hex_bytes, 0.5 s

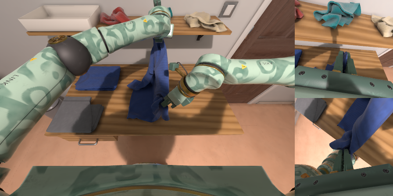R 74 373 240, -40 91 13, 65 19 73, 3. L 67 256 586, 14 53 84, 99 0 -16, 7. Base. Head 0 54. Camera 1429, 0 81 58, 100 0 0

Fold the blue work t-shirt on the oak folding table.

61A9A18E680C7D57EFFEC6A59D79337987D383FF42800800800800800
